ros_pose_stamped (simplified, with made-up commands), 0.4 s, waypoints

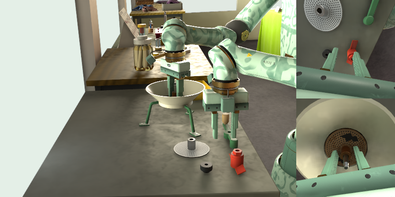R 529 -20 108, 0 0 -100, 43 -90 0, 38. L 441 264 84, 0 0 -100, -100 9 0, 37. Base. Camera 697 1125 494, -6 -94 -32, -100 8 -5
right_pose: {position: {x: 0.5287, y: -0.0201, z: 0.1076}, orientation: {x: 0.976, y: 0.219, z: 0.001, w: 0.002}}
right_gripper: {position: 0.0383}
left_pose: {position: {x: 0.4413, y: 0.2641, z: 0.0839}, orientation: {x: -0.673, y: 0.740, z: 0.000, w: 0.003}}
left_gripper: {position: 0.0375}
base: {forward: 0.0000, left: 0.0000, turn_left: 0.000}

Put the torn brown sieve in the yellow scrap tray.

right_pose: {position: {x: 0.5291, y: -0.0205, z: 0.1078}, orientation: {x: 0.976, y: 0.219, z: 0.001, w: 0.002}}
left_pose: {position: {x: 0.5127, y: 0.1815, z: 0.0742}, orientation: {x: -0.673, y: 0.740, z: 0.001, w: 0.003}}
base: {forward: -0.0002, left: 0.0002, turn_left: 0.000}
